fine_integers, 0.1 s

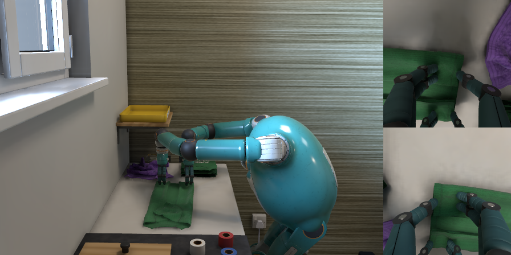R 453 -65 33, 0 0 -100, -32 95 0, 35, tips 0 -26 145, 12 26 147, -12 25 147. L 581 -49 35, 0 -1 -100, 14 -99 1, 34, tips 0 26 146, 12 -25 147, -12 -25 147. Base. Camera 187 1725 702, 14 -97 -21, -99 -14 1
45305,-6538,3292,-5038,30961,15,3466,0,-2636,14543,1152,2568,14669,-1151,2512,14666,58144,-4932,3478,31228,2227,26,3416,0,2615,14566,1151,-2520,14664,-1151,-2503,14659,0,0,0

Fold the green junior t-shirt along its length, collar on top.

45301,-6528,3145,-5032,30963,11,3498,0,-2682,14601,1152,2615,14689,-1151,2544,14673,58135,-4883,3229,31223,2228,26,3414,0,2606,14570,1152,-2507,14668,-1152,-2491,14663,-11,0,0
